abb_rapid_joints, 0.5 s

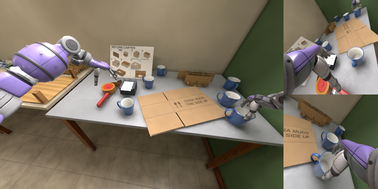R joints 117 71 -106 78 70 -43 40, 578 -503 878, -1 0 -100, 93 -36 -1, 54, tips 15 -1 125, 15 93 126, 6 44 64, -10 42 57. L joints 102 50 -58 71 94 -73 -35, 619 279 984, 0 0 -100, -64 76 0, 96, tips 15 12 123, 21 -106 124, 4 -106 125, -13 -107 122. Torso joints 402. Base. Head 7 41. Camera 180 11 1290, 75 10 -66, 13 -99 0
T_ROB_R: MoveAbsJ [117.4,71.3,-105.7,77.8,69.5,-42.6,40.1], vmax, fine, tool0;
T_ROB_R: g_MoveTo 54.4;
T_ROB_R: Set_thumb [15.2,-0.6,125.0];
T_ROB_R: Set_index [15.1,93.1,125.7];
T_ROB_R: Set_middle [6.1,44.5,63.6];
T_ROB_R: Set_ring [-9.8,41.9,56.5];
T_ROB_L: MoveAbsJ [102.0,50.4,-58.1,70.9,94.3,-73.2,-34.9], vmax, fine, tool0;
T_ROB_L: g_MoveTo 96.0;
T_ROB_L: Set_thumb [15.1,12.0,123.1];
T_ROB_L: Set_index [21.1,-105.7,124.2];
T_ROB_L: Set_middle [4.0,-106.2,125.3];
T_ROB_L: Set_ring [-12.6,-106.9,121.5];
Set_torso [401.9];
Set_base [0.0,0.0,0.0];
Set_head [7.5,41.2];

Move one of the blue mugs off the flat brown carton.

T_ROB_R: MoveAbsJ [116.1,76.2,-100.1,67.0,92.6,-41.6,2.6], vmax, fine, tool0;
T_ROB_R: g_MoveTo 39.8;
T_ROB_R: Set_thumb [16.4,38.8,122.0];
T_ROB_R: Set_index [17.7,54.0,121.8];
T_ROB_R: Set_middle [6.1,45.0,63.1];
T_ROB_R: Set_ring [-9.8,42.4,56.0];
T_ROB_L: MoveAbsJ [102.0,50.5,-58.1,70.9,94.3,-73.2,-34.9], vmax, fine, tool0;
Set_base [0.0,-0.2,0.0];
